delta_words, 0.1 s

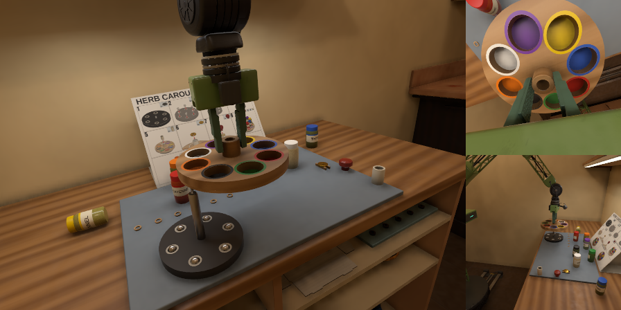R -22 173 442, 0 100 0, 95 0 31, 35. Base. Camera 372, -4 39 92, 99 11 0

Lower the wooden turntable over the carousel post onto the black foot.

R left 45 up 4 near 25 tipaway 0 close 35 B500500500
